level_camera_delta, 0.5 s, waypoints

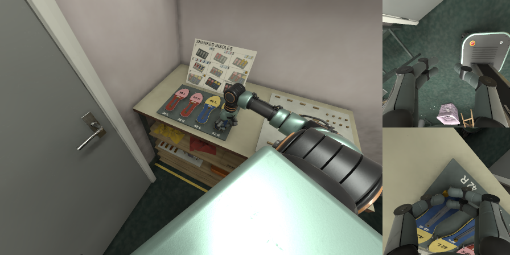R 183 629 490, 0 100 0, -96 0 -27, 4, tips 0 -12 130, 12 11 131, -12 7 130. L -327 738 -120, -9 99 -10, 86 12 49, 30, tips 0 24 145, 12 -23 147, -12 -23 147. Base. Head -36 52. Camera 1513, 0 79 62, 100 0 0

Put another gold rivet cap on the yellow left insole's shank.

R419501564500533500496t500502499i500496497m500501500 L499500500500500500501t500500500i500500500m500500500 B500500500
